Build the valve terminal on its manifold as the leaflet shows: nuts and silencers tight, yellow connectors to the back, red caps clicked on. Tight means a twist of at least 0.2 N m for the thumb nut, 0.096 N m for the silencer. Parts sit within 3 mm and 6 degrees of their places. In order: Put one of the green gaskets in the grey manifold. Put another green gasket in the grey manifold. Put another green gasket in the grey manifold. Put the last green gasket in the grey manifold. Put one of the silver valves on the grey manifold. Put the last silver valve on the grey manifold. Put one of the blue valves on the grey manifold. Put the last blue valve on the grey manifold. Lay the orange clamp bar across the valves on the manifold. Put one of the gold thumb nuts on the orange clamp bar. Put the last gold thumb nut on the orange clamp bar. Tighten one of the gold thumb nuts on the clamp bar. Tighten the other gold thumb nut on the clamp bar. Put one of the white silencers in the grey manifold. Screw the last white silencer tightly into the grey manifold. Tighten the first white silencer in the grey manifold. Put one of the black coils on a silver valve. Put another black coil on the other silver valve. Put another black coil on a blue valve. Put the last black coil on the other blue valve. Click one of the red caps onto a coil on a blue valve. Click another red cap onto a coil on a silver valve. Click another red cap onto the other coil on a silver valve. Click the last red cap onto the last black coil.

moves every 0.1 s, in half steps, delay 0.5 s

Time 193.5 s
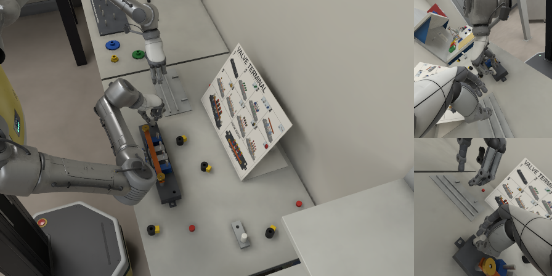C554 R453786486497600497584504554010t516536634i525560635m506563635r489546560e452734386 L455770525500600501469500595036t514475634i526423635m507423635r489457571e376675564

R500502498t498514495
Rt497514496
Rt497514496
Rt497514496
Rt497515495
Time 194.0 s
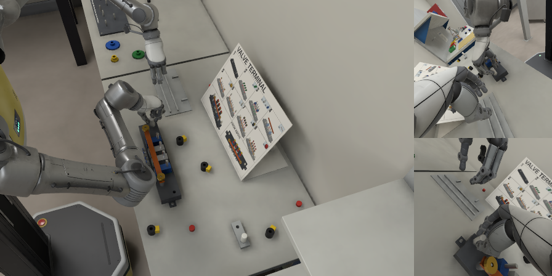C554 R453788486497600498583504555010t516536634i526560635m506564635r489546560e451735385 L455770525500600501469500595036t514475634i526423635m507423635r489457571e376675564

Rt497515495e480520499
Rt497515495e463536498
Rt497515495
Rt497515495e486512502
Rt497514495
Rt497515495
Rt497515495
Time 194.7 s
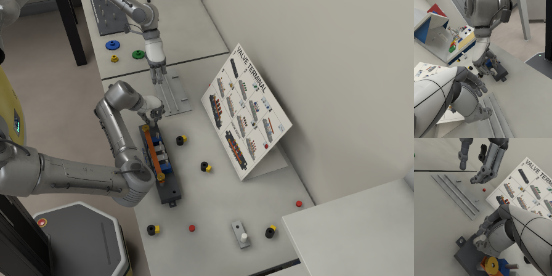C554 R453788486497600498583504555010t516536634i525560635m506563635r489546560e448739384 L455770525500600501469500595036t514475634i526423635m507423635r489457571e376675564

Rt497515495
R499498496500510500500t498520493i498491497m500490496
R497500496502532498500t498522492i498490496m500490495
R497500496503552495500t498521492
R495500497503560493500t497521493
R495500497501552496500t497520493e460512545
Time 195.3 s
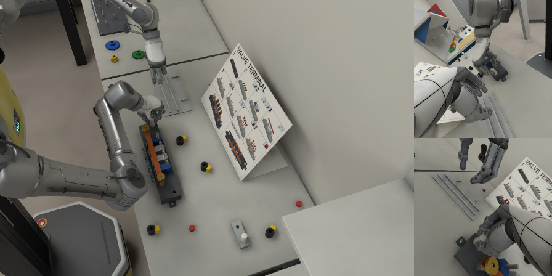C554 R453788486497600498583504555010t516535634i525560635m506563635r489546560e446740384 L455770525500600501469500595036t514475634i526423635m507423635r489457571e376675564

R495500497500528498500t497520493
Rt497518493
Rt497518494
Rt497517494
Rt498510497i498495498m500494497
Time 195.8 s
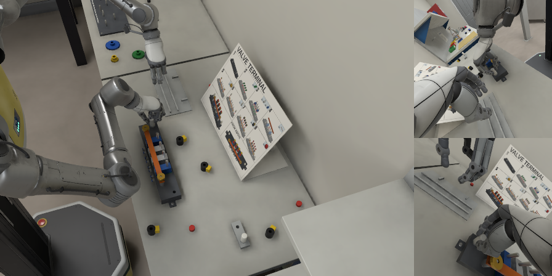C554 R453788486499600500596501527009t516536634i526560635m507564635r489546560e438745390 L455770525500600501469500595036t514475634i526423635m507423635r489457571e376675564

R498498498t500501500i500499500m500499500
Rt500499500i500501500m500501500
hold
Rt500499500i500501500
Rm500501500
R497494496t499496500i500504500m500504500
